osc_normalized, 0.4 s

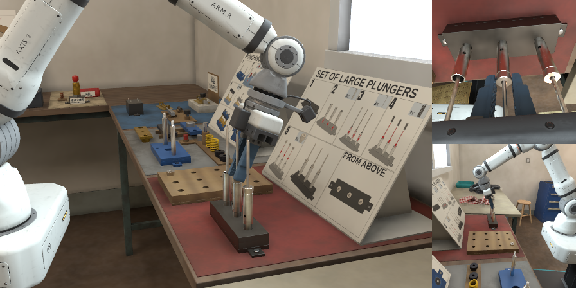R 529 -64 110, -37 -7 -93, 19 -98 0, 19. Camera 403 -899 392, 10 96 -26, 99 -11 -2

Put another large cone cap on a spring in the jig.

[-0.001, 0.001, -0.002, 0.000, 0.000, 0.000, 0.38]
